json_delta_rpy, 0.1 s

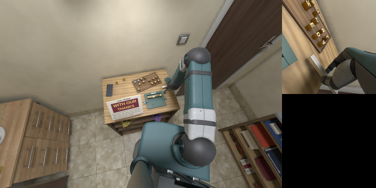R 597 71 46, 18 -30 -94, 83 55 -2, 2, tips 16 34 124, 16 58 125, 7 44 63. Base. Head 14 63. Camera 2 188 950, 44 11 -89, 24 -97 0

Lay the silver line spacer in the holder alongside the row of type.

{"arm": {"position": {"x": -16.6, "y": 7.2, "z": 12.9}, "rotation": {"roll": 1.3, "pitch": 0.8, "yaw": -0.6}, "grip": 0.00}}
